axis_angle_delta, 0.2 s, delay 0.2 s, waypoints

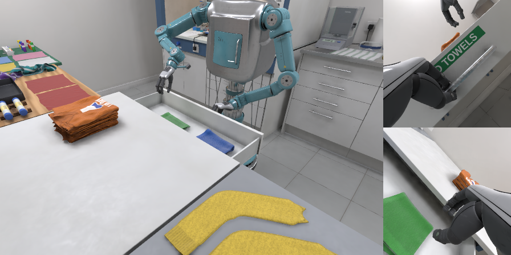R 504 -121 868, 21 5 -98, 96 20 21, 44, tips 15 17 124, 21 76 125, 4 77 125. L 339 93 710, 62 -16 -77, -75 19 -64, 0, tips 16 -38 123, 21 -48 124, 5 -45 120. Base. Camera 1191 823 1364, -58 -61 -54, -73 69 0

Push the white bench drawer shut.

right position: 0.1 0.0 0.0; rotation: 0.06 0.94 0.34 0.5; gripper: 4.4; thumb: 0.0 0.0 0.0; index: 0.0 0.0 0.0; middle: 0.0 -0.1 0.0
left position: 3.9 -0.3 0.5; rotation: 0.11 -0.98 0.17 0.4; thumb: 0.3 -3.4 -1.8; index: -0.2 2.1 -1.2; middle: 0.0 0.1 -0.1
base: 0.0 0.1 0.0
